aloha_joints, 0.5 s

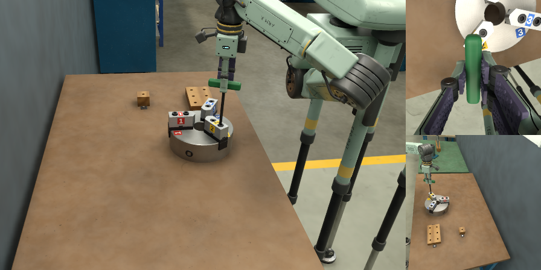R joints -86 112 51 124 48 106 -32, 504 72 1069, 0 0 -100, -34 -94 0, 17. Torso joints 618. Base. Camera 745 1013 1544, -16 -82 -55, -99 16 5
[-1.506, 1.955, 0.883, 2.163, 0.840, 1.853, -0.554, 0.14, 0.618, 0.000, 0.000, 0.000]

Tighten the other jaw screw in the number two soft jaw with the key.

[-1.513, 1.967, 0.886, 2.165, 0.835, 1.839, -1.699, 0.00, 0.618, 0.000, 0.000, 0.000]
